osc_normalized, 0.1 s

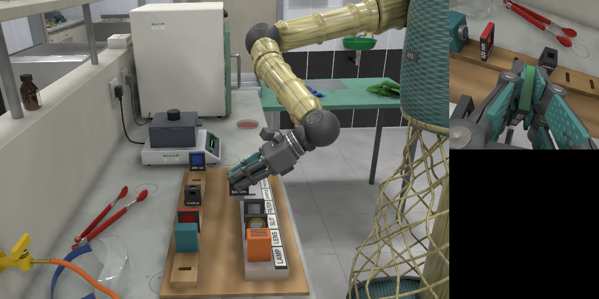R 728 221 124, 83 -8 -55, -9 -100 0, 10. Camera 834 1053 580, -8 -91 -41, -99 10 -3

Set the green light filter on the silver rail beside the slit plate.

[-0.037, -0.002, -0.033, 0.000, 0.000, 0.000, 0.89]
